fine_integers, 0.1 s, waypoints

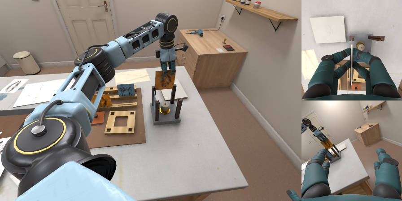R 425 -168 246, 72 68 -16, 57 -70 -43, 112, tips 19 -66 131, 19 66 131, -19 66 131, -19 -66 131. L 576 401 244, 10 -7 -99, -61 -79 0, 0, tips 19 6 130, 19 -6 130, -19 -6 131, -19 6 131. Base. Head 45 45. Camera 111 58 622, 50 50 -70, 70 -71 0
42463,-16836,24589,-19313,-3004,-13708,11170,1857,-6584,13116,1857,6569,13122,-1857,6569,13122,-1857,-6569,13122,57632,40148,24412,29340,-9992,1844,0,1885,606,12985,1857,-638,13019,-1857,-631,13100,-1857,620,13074,0,0,0,7803,7789

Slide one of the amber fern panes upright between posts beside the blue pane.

42434,-16845,24608,-19302,-3006,-13718,11170,1857,-6583,13117,1857,6567,13123,-1857,6567,13123,-1857,-6567,13123,57653,40178,21051,29340,-9993,1857,17,1881,-1441,11724,1857,2506,10737,-1857,2735,10647,-1857,-2649,10715,-11,55,-9,7792,7787
